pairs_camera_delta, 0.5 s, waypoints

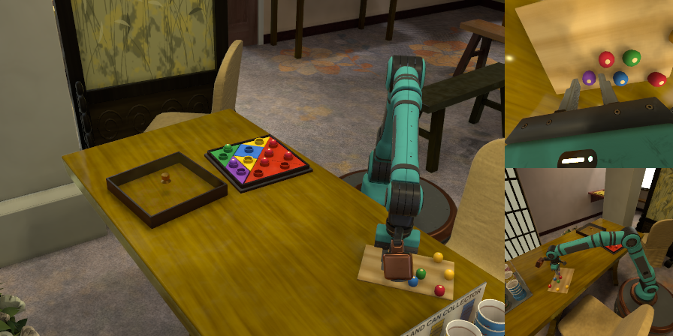R 383 270 1493, 0 86 51, 96 14 -24, 35. Base. Camera 1041, 0 -86 -51

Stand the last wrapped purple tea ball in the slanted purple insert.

position x=+0 y=+7 z=+4 rotation rx=-0.4 ry=+0.2 rz=-0.4 | base forward=+0 left=+0 turn_left=+0.0
